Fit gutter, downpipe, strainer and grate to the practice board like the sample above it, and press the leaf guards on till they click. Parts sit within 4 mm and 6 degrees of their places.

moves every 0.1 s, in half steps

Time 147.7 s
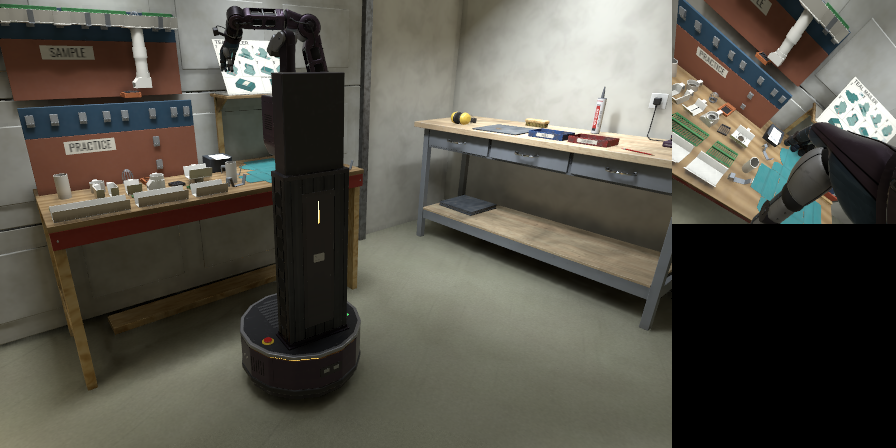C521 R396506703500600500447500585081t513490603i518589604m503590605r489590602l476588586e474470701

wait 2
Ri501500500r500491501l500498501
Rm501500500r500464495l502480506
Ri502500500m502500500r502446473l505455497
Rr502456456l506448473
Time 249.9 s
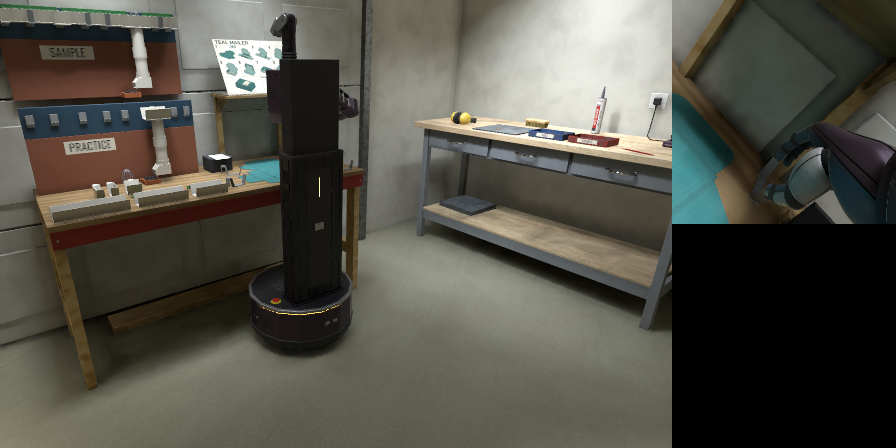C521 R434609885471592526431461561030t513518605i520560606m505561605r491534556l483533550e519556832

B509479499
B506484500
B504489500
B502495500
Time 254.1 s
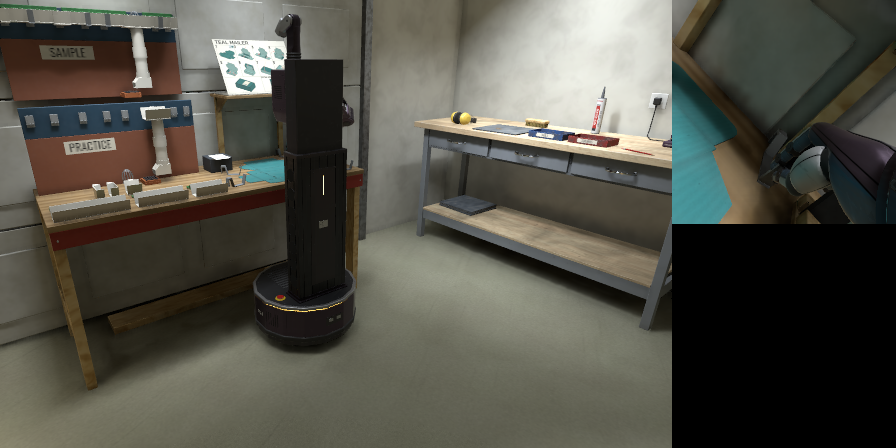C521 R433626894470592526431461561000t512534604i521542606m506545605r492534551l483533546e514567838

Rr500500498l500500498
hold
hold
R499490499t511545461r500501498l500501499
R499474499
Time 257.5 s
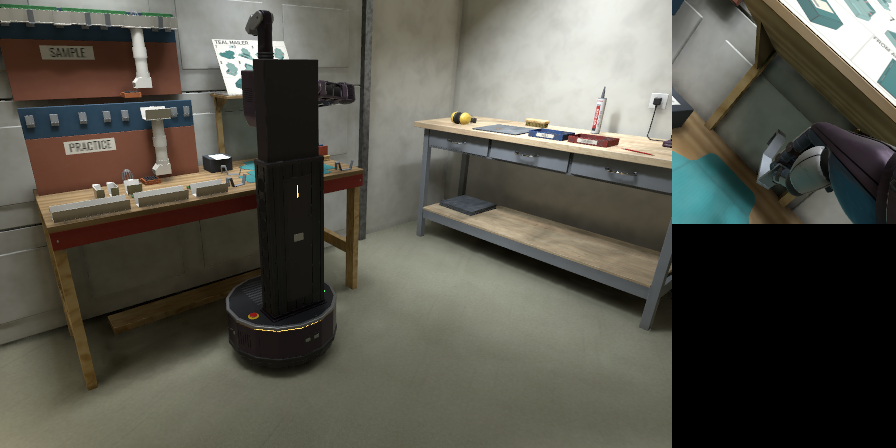C521 R421579842471591529435459564000t512534604i520542606m506545605r492536547l482535543e511536794

B477563501
Rt512545461i490471480 B476564500
B475566500
B475568500
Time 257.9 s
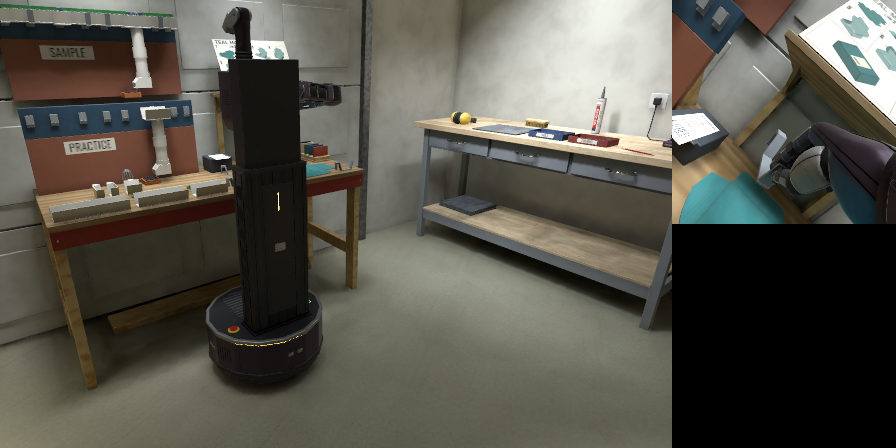C521 R404579817471591529435459564000t513534604i520542606m506545605r492536547l482535543e495535769

B475568501
B475568501
B475569500
B475569500
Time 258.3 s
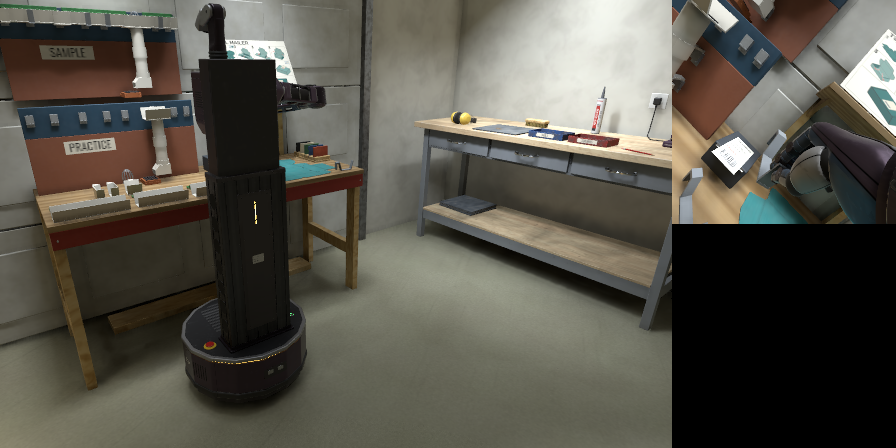C521 R386579790471591529435459564000t513534604i520542606m506545605r492536547l482535543e477535742

B475566501
B476565501
B476564500
B477560500
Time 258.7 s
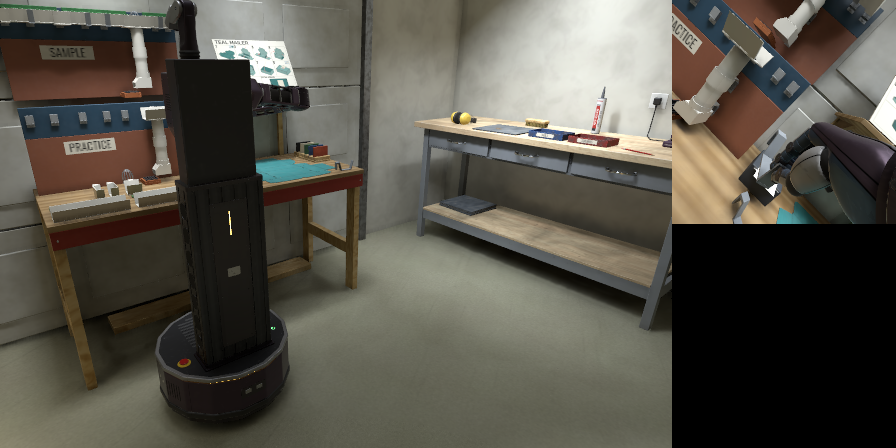C521 R370579764471591529435459564000t513534604i520542606m506545605r492536547l482535543e461535716

B478558500
B480554500
B481551500
B483546501
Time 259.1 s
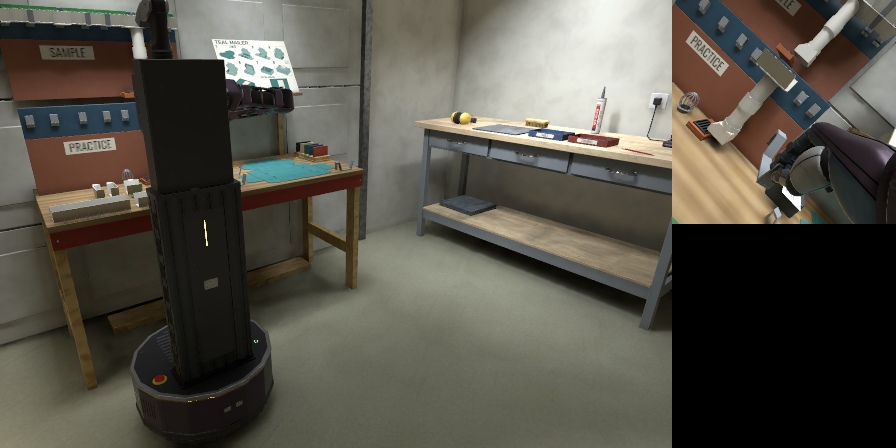C521 R356579742471591529435459564000t513534604i520542606m506545605r492536547l482535543e447535695

B485542501
B487538500
B488533500
B490528500
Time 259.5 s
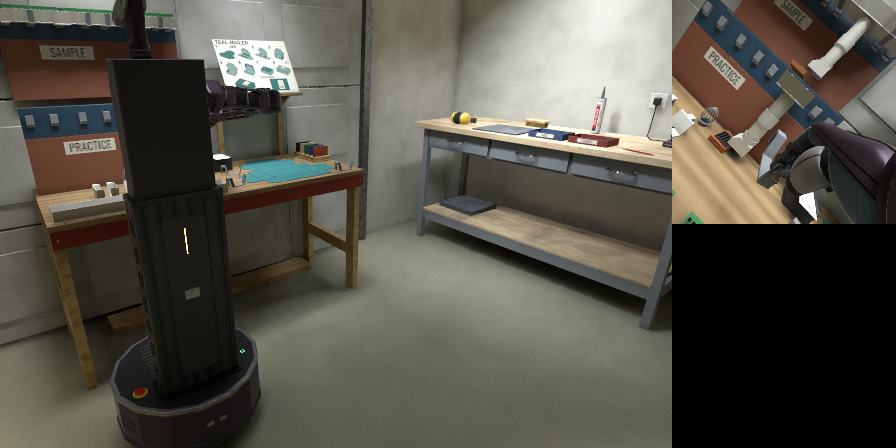C521 R346579727471591529435459564000t513534604i520542606m506545605r492536547l482535543e437535680

B492522500
B494516500
B496511500
hold
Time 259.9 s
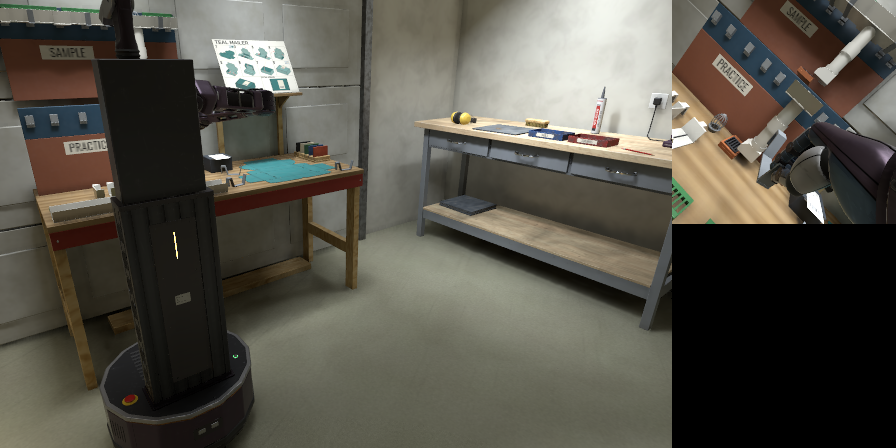C521 R342579720471591529435459564000t513534604i520542606m506545605r492536547l482535543e433535673

hold
hold
hold
R496498496
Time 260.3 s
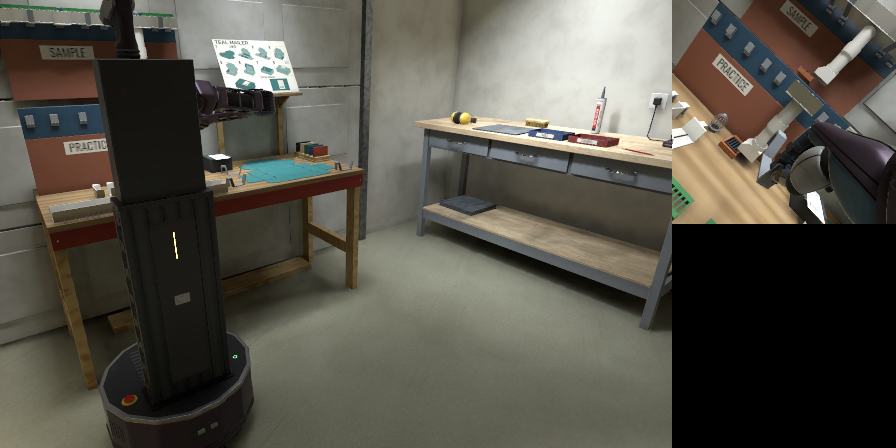C521 R342579721471591529435459564000t513534604i520542606m506545605r492536547l482535543e433535673

hold
hold
hold
R499476513500502500500
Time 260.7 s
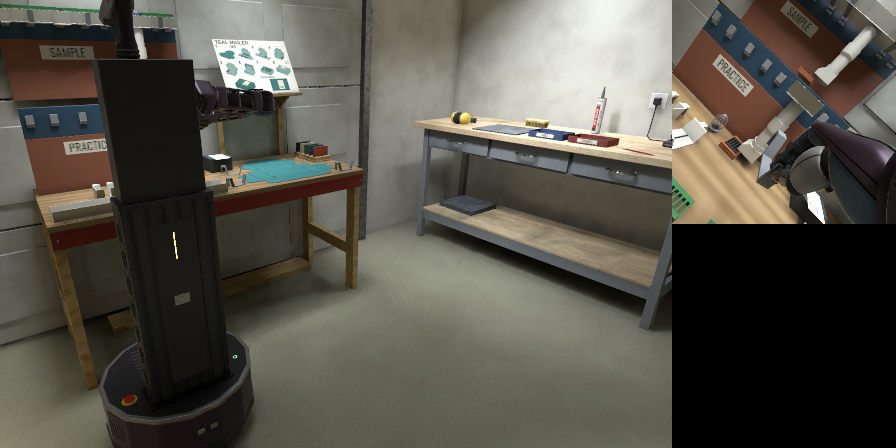C521 R342579720471591529435459564000t513534604i520542606m506545605r492536547l482535543e433536673

R499452526501506501500
R495430541503508503500
R493420553503508503500
R489420560501508501500i490470479
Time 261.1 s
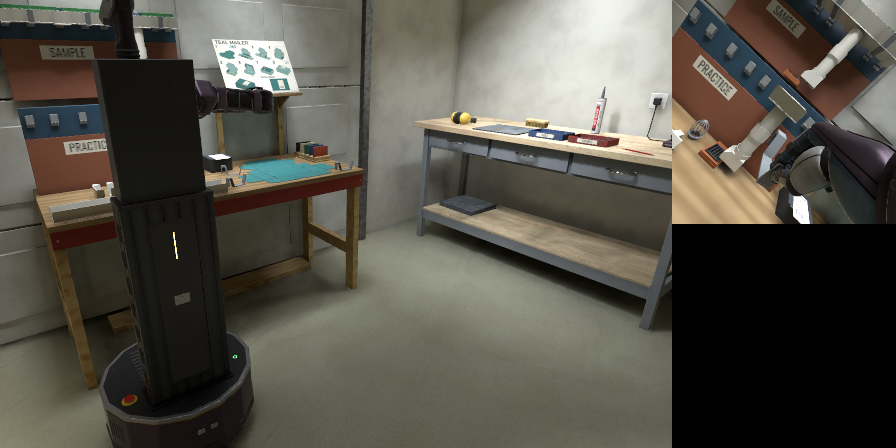C521 R341566729471590531439457566000t513534604i520542606m506545605r492536547l482535543e431534675

R484422563503508500500
R480426568504508501500
R474430571503508503500
R470438573503508503500
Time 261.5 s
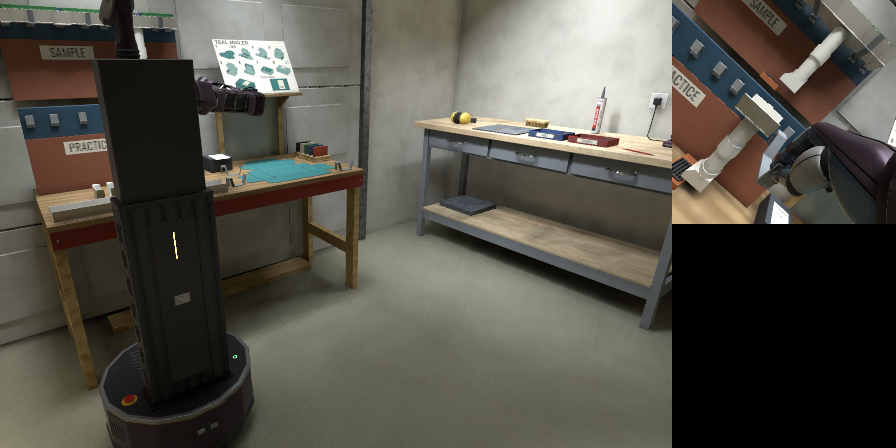C521 R337551743472590534443456569000t513534604i520542606m506545605r492536547l482535543e421536681

R466444574
R462458573503504500500
R460470569503504500500
R460484563503504500500
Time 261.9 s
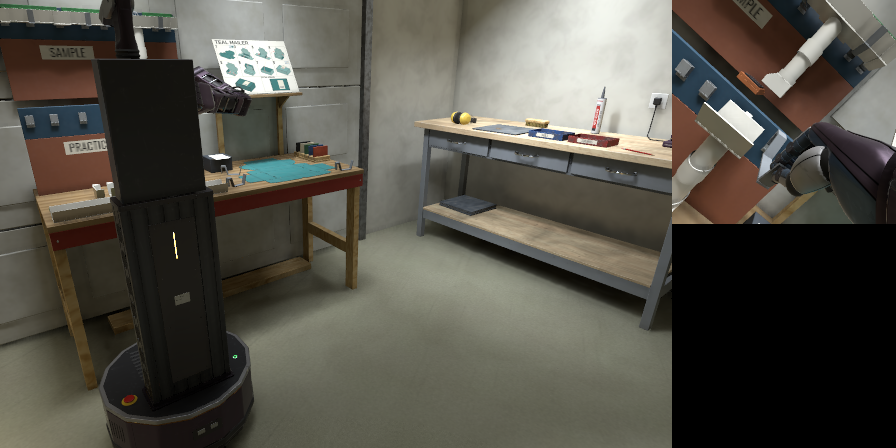C521 R330542759472590535445456570000t513534604i520542606m506545605r492536547l482535543e405536689

R462494555
R471500539
R482502524
R491502513
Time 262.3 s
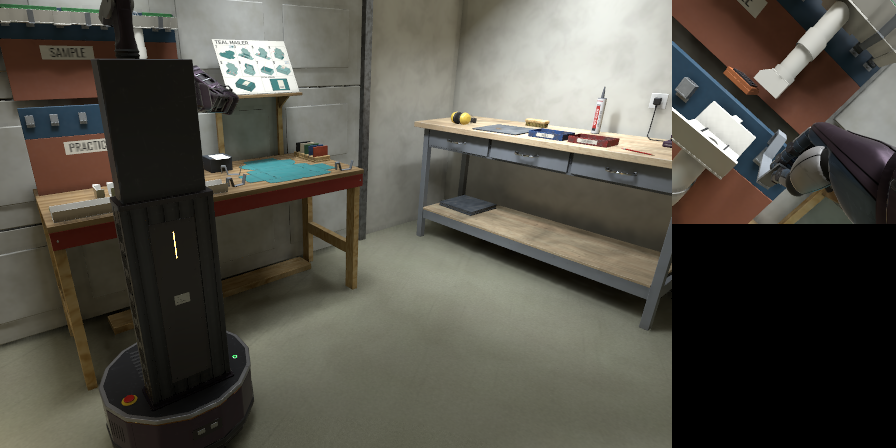C521 R323541768473589535445455571000t513534604i520542606m506545605r492536547l482535543e393535692

R495500506501502501500
R496500502
hold
hold
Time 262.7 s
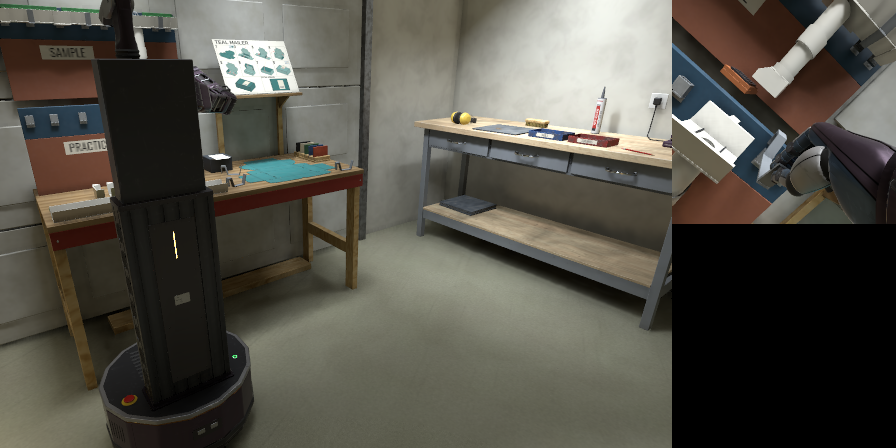C521 R322542770472589536446455571000t513534604i520542606m506545605r492536547l482535543e391535692

hold
hold
hold
R501496496
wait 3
R500498494496508502500e503494500
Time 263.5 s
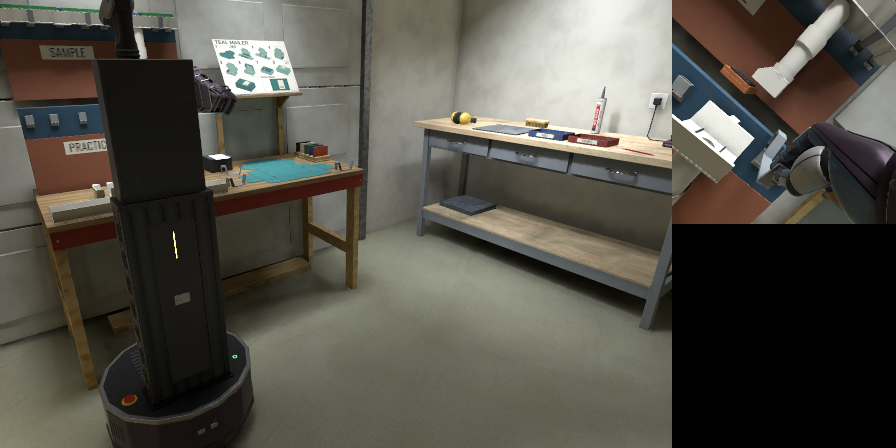C521 R323541769472589536446455571000t513534604i520542606m506545605r492536547l482535543e392535692

R500498494495514503500
R501498496495514503500
R500500497495510503500
R500498497496506502500
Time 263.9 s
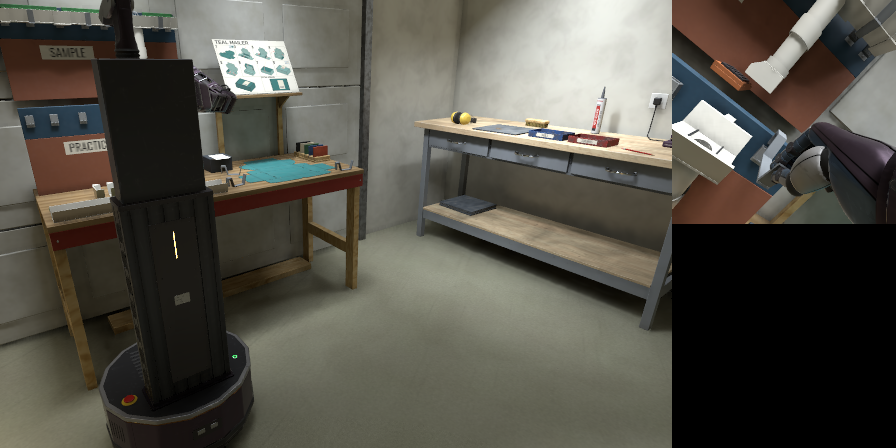C521 R323542769474590535453457577000t513534604i520542606m506545605r492536547l482535543e391535692

Rt512545462
hold
hold
R496502502497502497500
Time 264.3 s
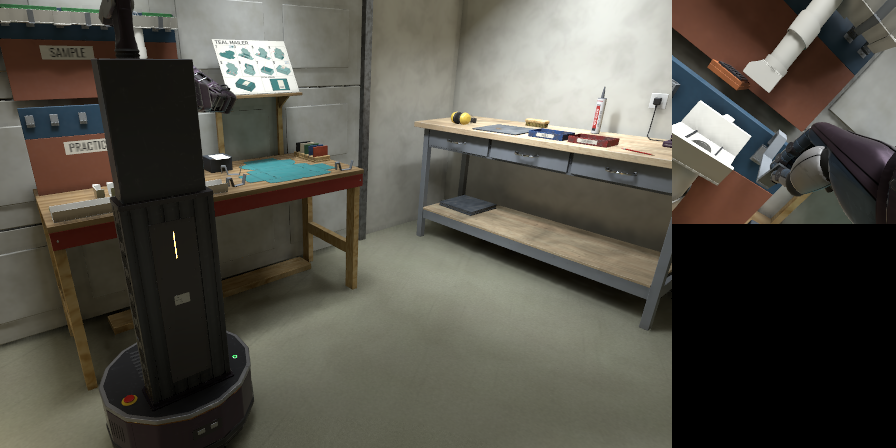C521 R323541769474590534455457578000t513534604i520542606m506544605r492536547l482535543e391534692

R490504505494504495500
R492504503
R497504500499500499500
R500508497499500499500
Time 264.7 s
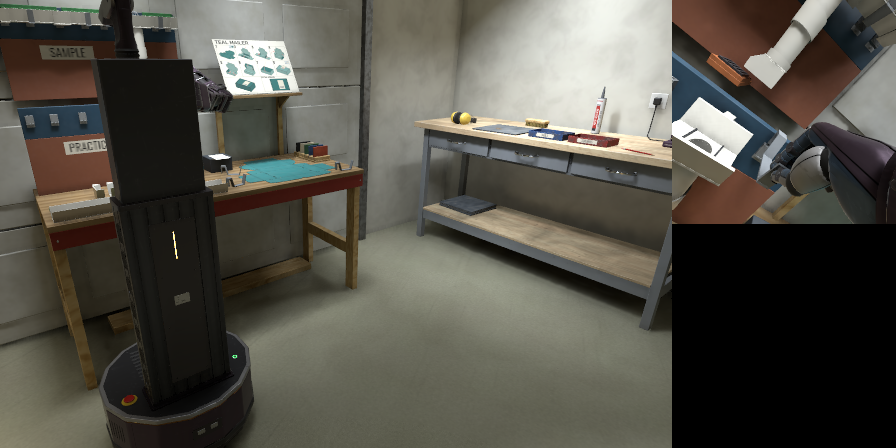C521 R322543770477592531455461580000t513534604i520542606m506544605r492536547l482535543e388534693

R500508497496500499500
hold
R500500497500500500500
hold
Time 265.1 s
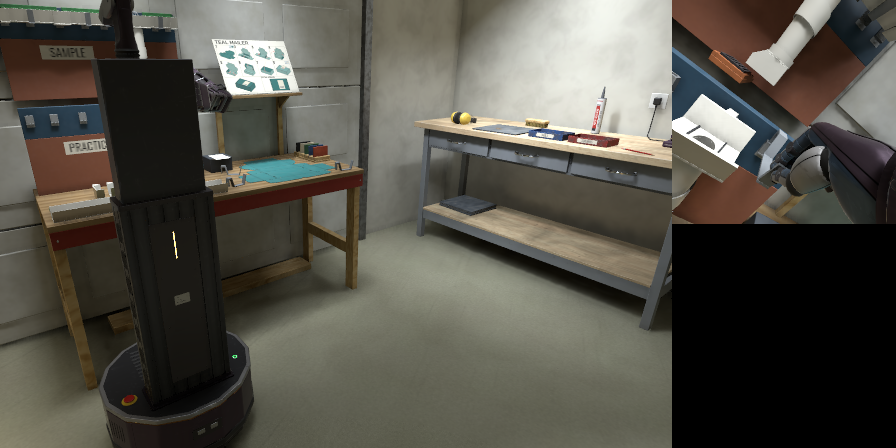C521 R322544770477593530455463581000t513534604i520542606m506544605r492536547l482535543e387534693

R501498496
R498498496499500499500
R500504497493500493500
R499512499487498488500
